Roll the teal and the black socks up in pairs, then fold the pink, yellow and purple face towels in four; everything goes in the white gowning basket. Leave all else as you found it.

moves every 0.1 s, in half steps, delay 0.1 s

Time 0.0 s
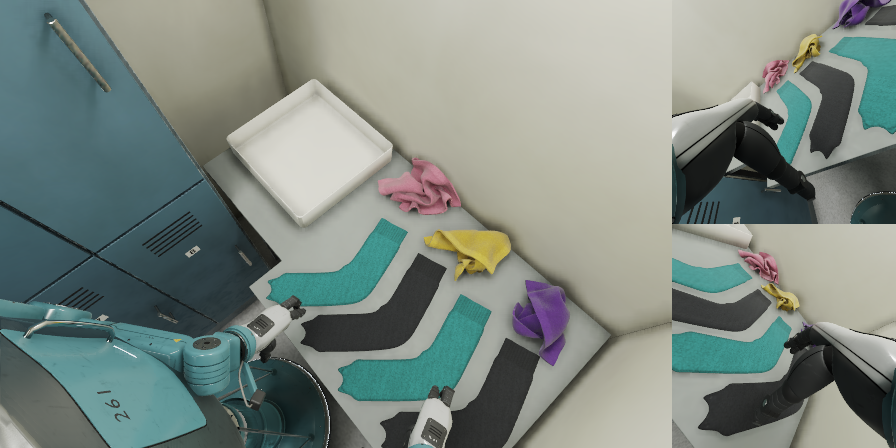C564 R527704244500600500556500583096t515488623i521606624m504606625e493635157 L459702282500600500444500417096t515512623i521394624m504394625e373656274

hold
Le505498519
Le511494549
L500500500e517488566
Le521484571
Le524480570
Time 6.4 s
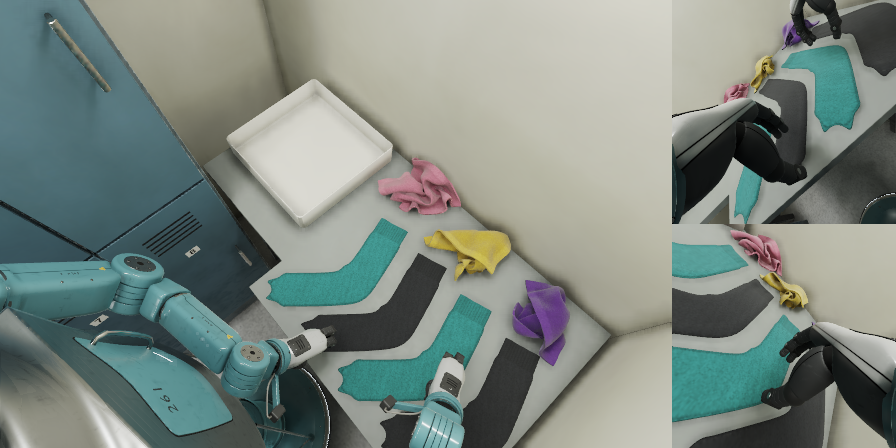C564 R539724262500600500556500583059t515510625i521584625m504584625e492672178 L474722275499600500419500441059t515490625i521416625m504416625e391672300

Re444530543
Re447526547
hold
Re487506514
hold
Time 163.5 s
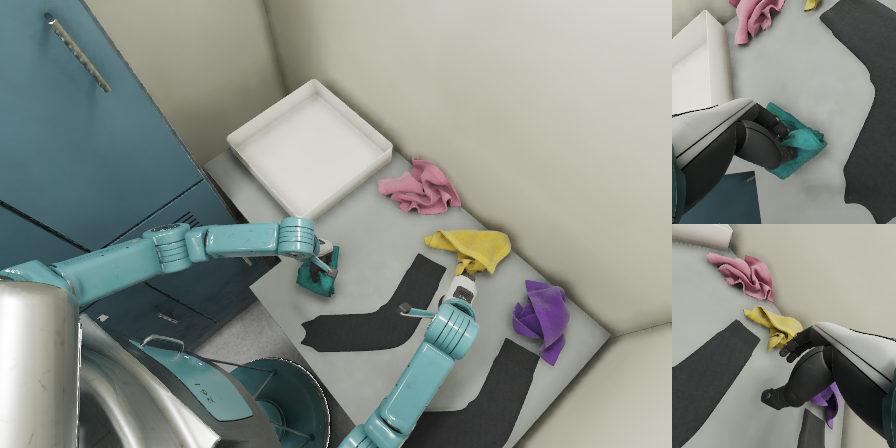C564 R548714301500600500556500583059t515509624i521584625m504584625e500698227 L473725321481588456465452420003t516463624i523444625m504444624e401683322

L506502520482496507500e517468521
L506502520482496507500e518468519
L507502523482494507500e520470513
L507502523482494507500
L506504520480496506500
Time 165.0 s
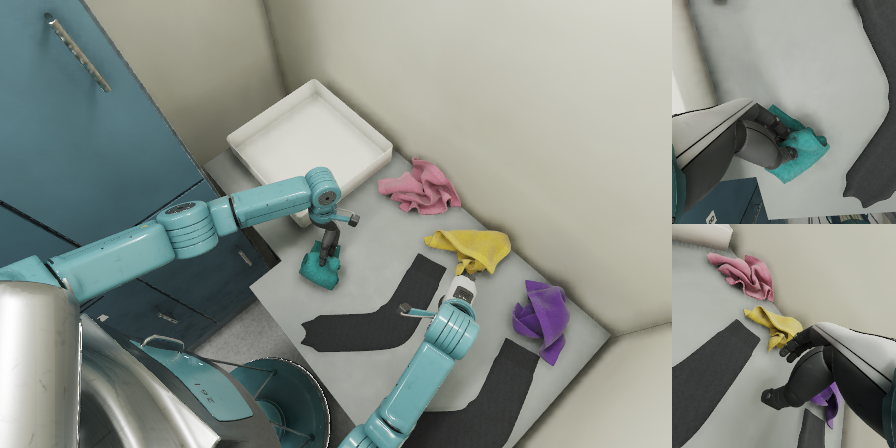C564 R548714301500600500556500583059t515509624i521584625m504584625e500698227 L477728331475561425481421442003t516463624i523445625m504444624e418664324

L501506503505500498500
L501508503507500499500e490502509
L502508501507500499500e490500509
Le493500506
hold
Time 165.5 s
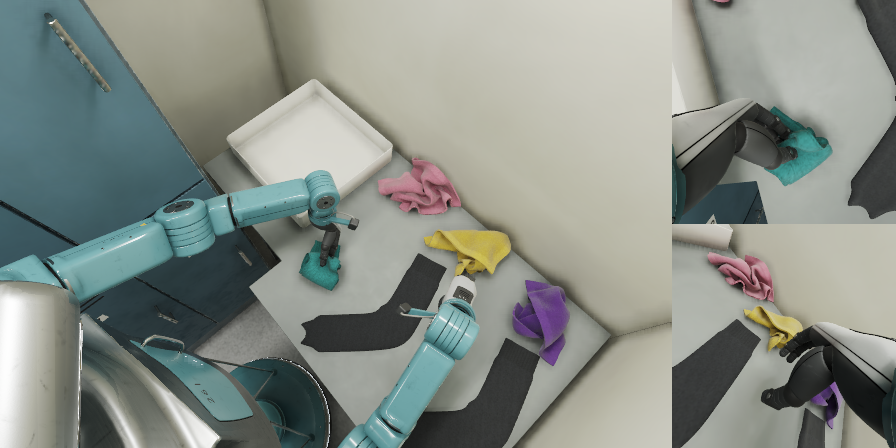C564 R548714301500600500556500583059t515509624i521584625m504584625e500698227 L477730332476565428480424438003t516463624i523445625m504444624e416665326

hold
hold
L499498502502500501500
L500498504503500499500t502479491i497511495m500504498
L500498504t500497498i498498499m500494500
L501498503t500513500i499486500m500487500e498490505
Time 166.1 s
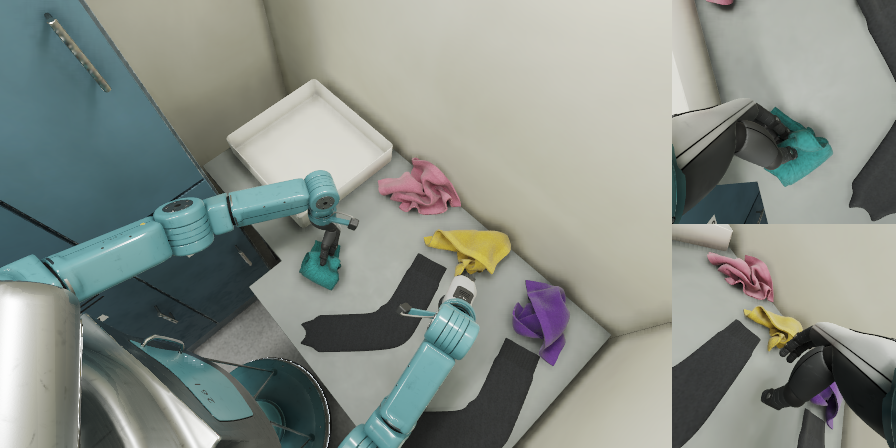C564 R548714301500600500556500583059t515509624i521584625m504584625e500698227 L477729332477566429479425437004t515463624i522444625m504443625e415665326

L501496503502500501500t500517501i499484501m500486501e499486506
L500496504503500499500t500517501i499486501m500489501e497490507
L501496503t500508500i500494500m500495500e495496507
L501496503503500499500t500501500i500499500e497496507
L501496503
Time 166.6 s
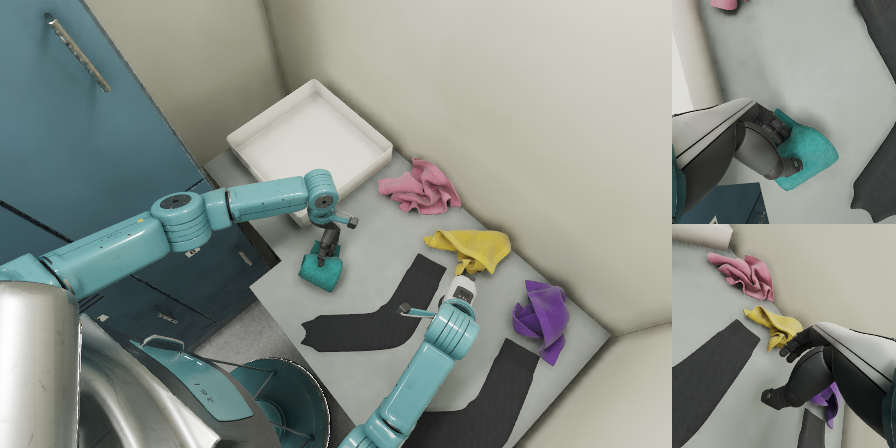C564 R548714301500600500556500583059t515509624i521584625m504584625e500698227 L477729333477567430479426436038t515480624i521427625m504427625e415663328

hold
L499498502
hold
L500500500
hold
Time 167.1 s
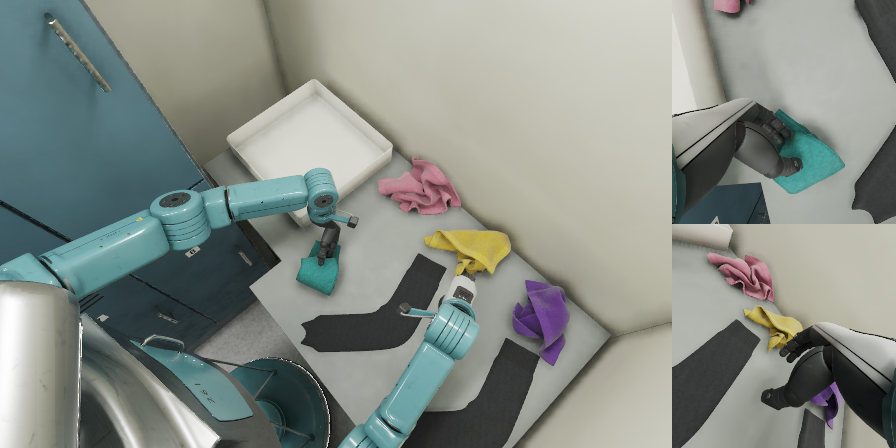C564 R548714301500600500556500583059t515509624i521584625m504584625e500698227 L477728334477568431479427435036t515479625i521428625m504427625e414663329

hold
L503500503503500499500
L503498508508500497500
L504496515512500497500
L505496519515498496500
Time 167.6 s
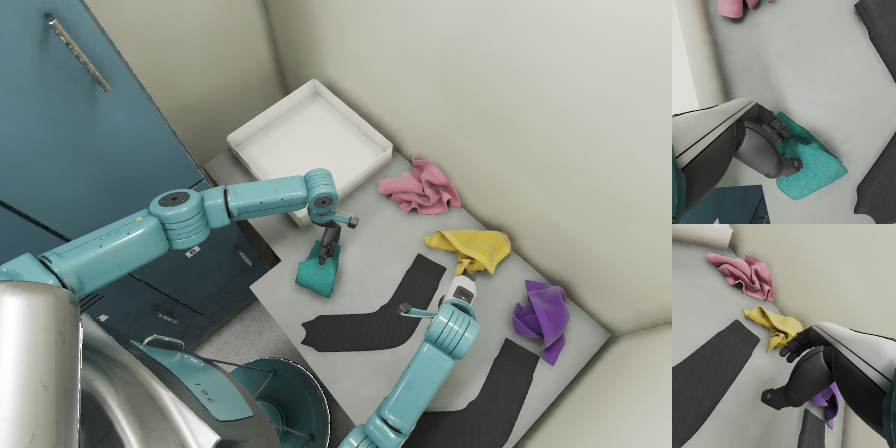C564 R548714301500600500556500583059t515509624i521584625m504584625e500698227 L478728335478571433478430433036t515479625i521428625m504427625e414663329

L507490518518500493500
L508486517521500492500
L504478515522500494500
L504472511520500494500
L502470505518500495500
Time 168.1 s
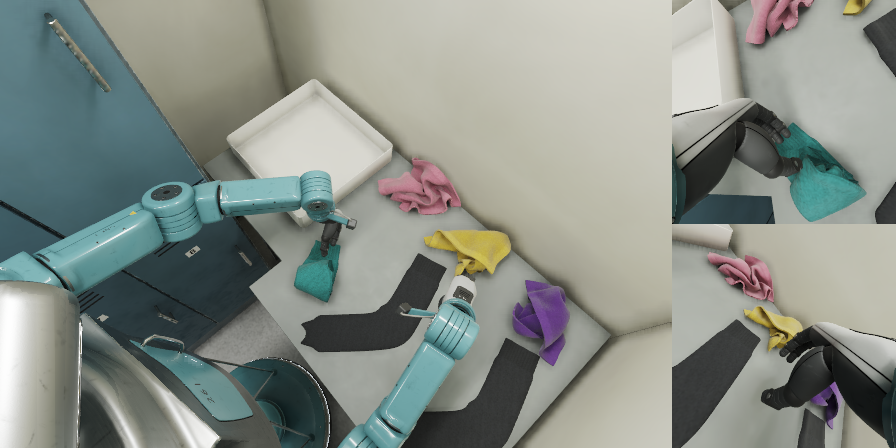C564 R548714301500600500556500583059t515509624i521584625m504584625e500698227 L480724340482583447474444421036t515479625i521428625m504427625e410662333

L498470499515500496500
L498472495512500497500
L497476492508500497500
L497482492505500498500
L498488495505500498500
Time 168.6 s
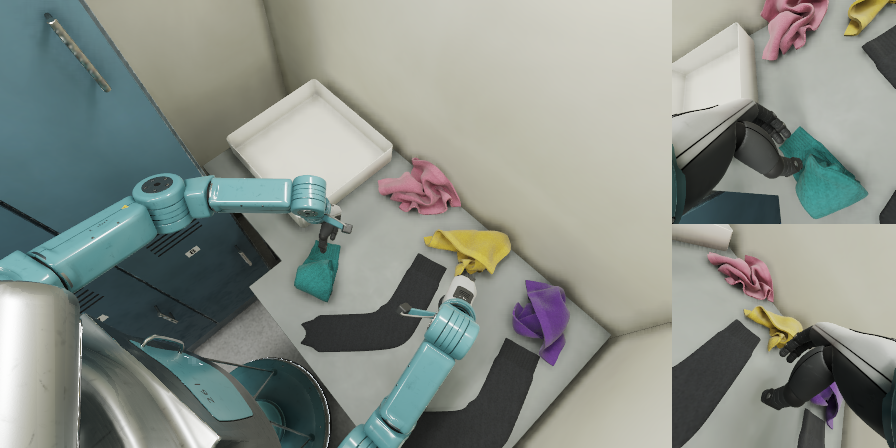C564 R548714301500600500556500583059t515509624i521584625m504584625e500698227 L479718339486589457472455415036t515479625i521428625m504427625e406660336

hold
hold
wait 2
L501498498
Le503526484
Le505550469
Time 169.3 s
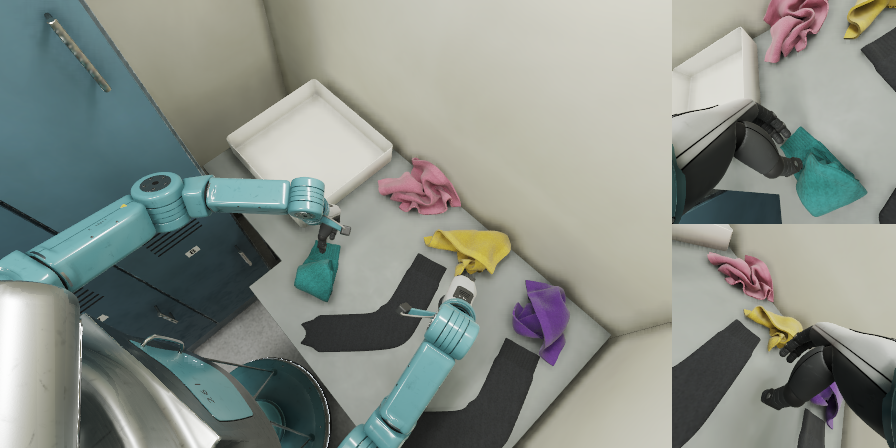C564 R548714301500600500556500583059t515509624i521584625m504584625e500698227 L479716339487590459472457414036t515479625i521428625m504427625e405660337

Le507556464
L500502500e510550463
Le514546458
Le516542454
Le518536453
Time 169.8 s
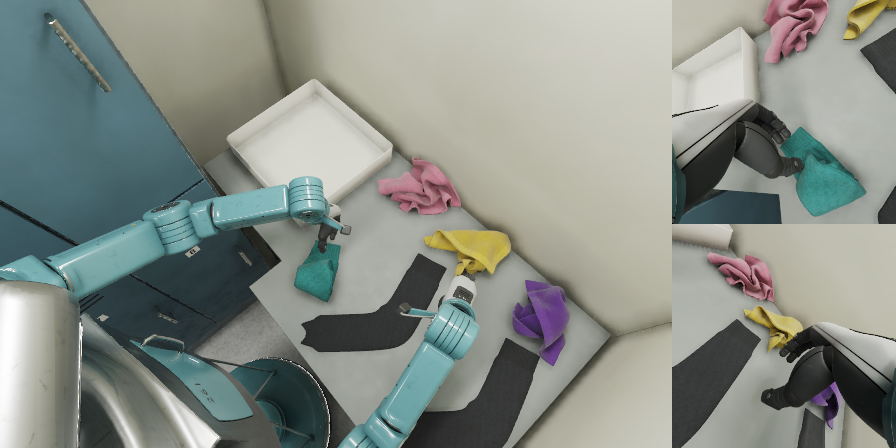C564 R548714301500600500556500583059t515509624i521584625m504584625e500698227 L479716339487590458472456415036t515479625i521428625m504427625e407673328

Le520532450
Le523528449
Le525522448
Le525516454
L500500500
